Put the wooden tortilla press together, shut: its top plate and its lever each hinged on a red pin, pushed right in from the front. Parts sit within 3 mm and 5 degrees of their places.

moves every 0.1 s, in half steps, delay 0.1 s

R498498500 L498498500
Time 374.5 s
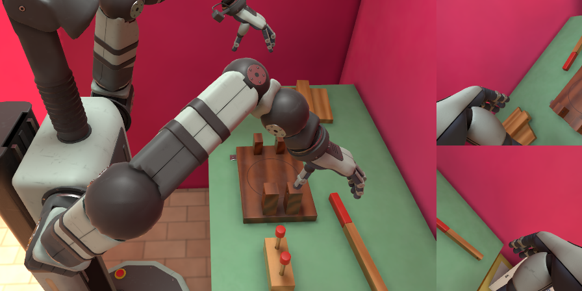C544 R547627359500600500600500499081t513490603i518589604m503589605r489590602e470587320 L523626479500600500400500501081t513510603i518411604m503411605r489410602e449574437

B501504499
R496500499 B503515497
B506529494
B509542491
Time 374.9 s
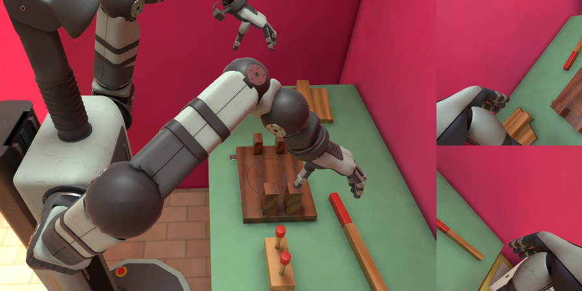C544 R547628361500600501600500498081t513490603i518589604m503589605r489590602e471587325 L524625481500600501400500502081t513510603i518411604m503411605r489410602e451574442

L499506518 B511550489
B511555488
B511555488
B511550488
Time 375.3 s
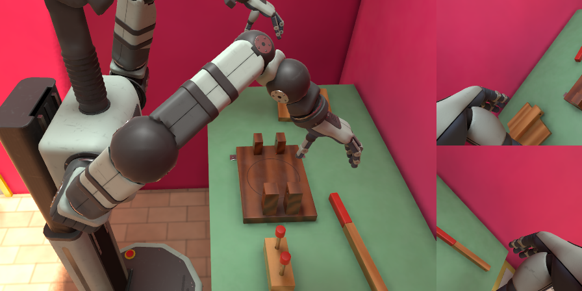C544 R552628382499600500600501495081t513490603i518589604m503589605r489590602e473587346 L533627503500600499400500506081t513510603i518411604m503411605r489410602e457574463

B509541490
B506528494
B503514497
hold
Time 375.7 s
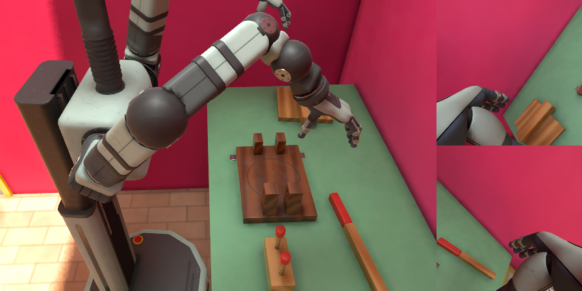C544 R555627392499600500600501493081t513490603i518589604m503589605r489590602e475587357 L538627514500600499400500508081t513510603i518411604m503411605r489410602e461574475

hold
hold
hold
hold
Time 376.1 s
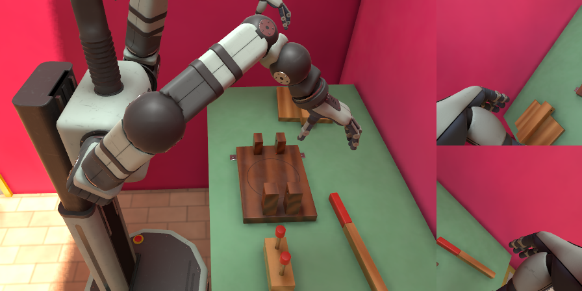C544 R554627390500600500600500493081t513490603i518589604m503589605r489590602e475587357 L537626511500600500400500508081t513510603i518411604m503411605r489410602e462574475

hold
hold
hold
L513516506500502502500t500499500i500501500m500501500r500501500
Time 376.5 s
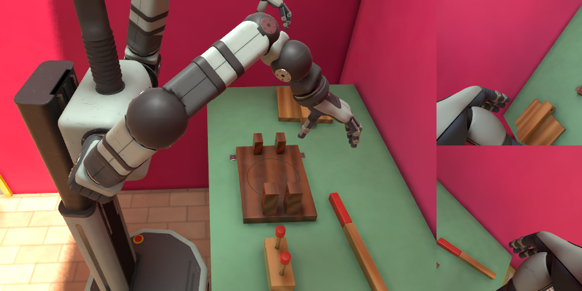C544 R554627391499600500600501493081t513490603i518589604m503589605r489590602e475587357 L538626513500600500400500508081t513510603i518411604m503411605r489410602e462574475

L535538521499502504500t500496501i500504501m500504500r500504500
L554558534497502508500t500496501i500505501m500505500r500505500
L563568540497504508500t500494501i500505501m500505500r500505500
L563574540499504506500t500497501i500502500m500501500r500504500
